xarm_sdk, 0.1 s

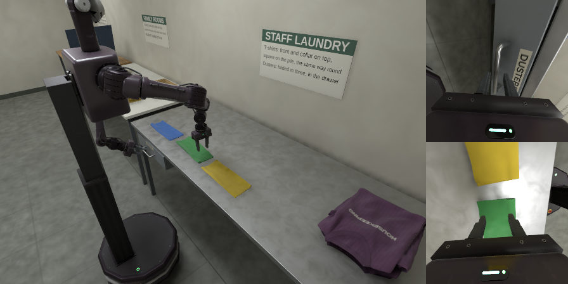R 487 -126 885, 0 0 -100, -100 5 0, 50. L 254 319 720, 81 -16 -57, 58 0 82, 29. Base. Camera -157 -1158 1693, 48 69 -54, 81 -59 -4
right.set_servo_cartesian([486.8, -126.0, 885.4, -179.8, 0.0, -92.9])
right.set_gripper_position(386)
left.set_servo_cartesian([253.7, 318.6, 719.9, 124.8, 5.5, 82.5])
left.set_gripper_position(223)
base.move(0.0, 0.0, 0.0)

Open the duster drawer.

right.set_servo_cartesian([486.8, -126.0, 885.3, -179.8, 0.0, -92.9])
left.set_servo_cartesian([257.6, 317.5, 717.1, 124.9, 5.5, 82.6])
